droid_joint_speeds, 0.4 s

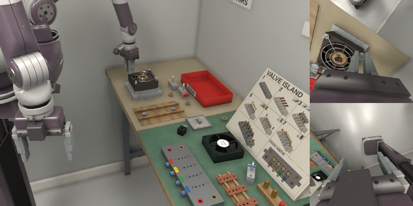R joints 45 -7 38 129 0 21 41, 218 -343 300, 0 0 -100, -100 -6 0, 94. L joints 45 55 28 78 0 20 -4, 355 486 101, 0 0 -100, -66 75 0, 18. Torso joints 924. Base. Camera 455 -880 799, 2 84 -55, 100 -1 2

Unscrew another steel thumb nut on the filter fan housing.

[0.00, 0.00, 0.00, 0.00, 0.00, 0.00, 0.00, 0.00, -0.01, -0.01, 0.01, 0.00, -0.07, -0.01, 2.30, 1.00, 0.000, 0.000, 0.000, 0.000]
